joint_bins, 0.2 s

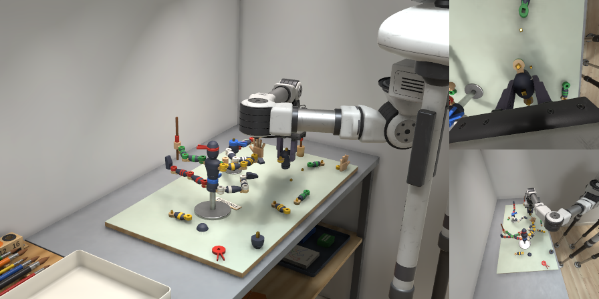R joints -42 91 94 117 91 85 8, 658 -125 106, 0 0 -100, -99 -12 0, 35. Torso joints 672. Base. Camera -317 1373 866, 59 -71 -38, -77 -64 1

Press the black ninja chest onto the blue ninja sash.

131 136 118 104 116 135 150 0 128 128 128 128
